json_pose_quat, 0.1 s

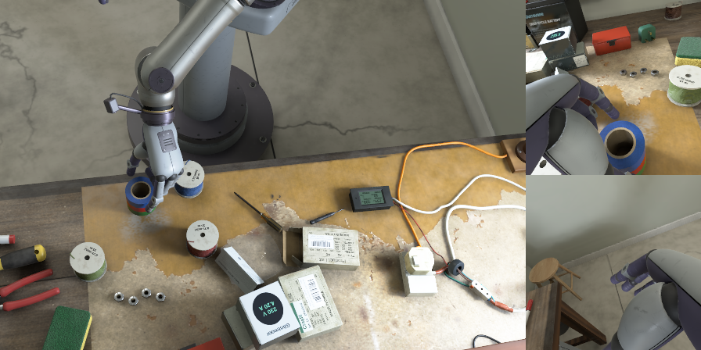R 481 -11 264, 66 36 -66, 27 -93 -24, 106, tips 16 -12 136, 28 115 137, 6 116 138, -18 116 134. L 662 284 62, 34 -18 -92, -39 -92 4, 43, tips 17 -6 137, 27 -95 138, 5 -36 98, -11 -30 88. Camera 1093 673 1199, -46 -16 -87, -53 84 13
{"right": {"position": [0.481, -0.011, 0.264], "rotation": [0.166, -0.906, -0.081, -0.380], "gripper": 0.106, "thumb": [0.016, -0.012, 0.136], "index": [0.028, 0.115, 0.137], "middle": [0.006, 0.116, 0.138], "ring": [-0.018, 0.116, 0.134]}, "left": {"position": [0.662, 0.284, 0.062], "rotation": [0.056, 0.962, -0.193, 0.186], "gripper": 0.043, "thumb": [0.017, -0.006, 0.137], "index": [0.027, -0.095, 0.138], "middle": [0.005, -0.036, 0.098], "ring": [-0.011, -0.030, 0.088]}}

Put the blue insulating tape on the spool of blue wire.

{"left": {"position": [0.662, 0.284, 0.057], "gripper": 0.037, "thumb": [0.017, -0.010, 0.137], "index": [0.027, -0.090, 0.138], "ring": [-0.011, -0.031, 0.088]}}
